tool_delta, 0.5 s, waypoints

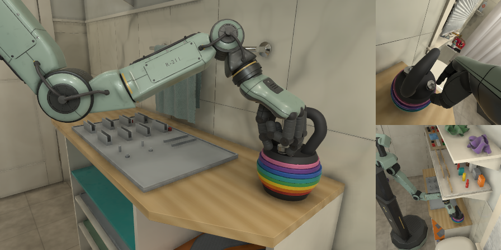R 208 208 536, 9 99 11, 76 0 -65, 17, tips 20 32 149, 20 82 151, 8 53 89, -13 48 79. Base. Camera 345, 0 29 96, 100 -1 0

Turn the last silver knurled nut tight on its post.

R535494505500500499499t501501500i500498499m500500499r500500500 B500500500
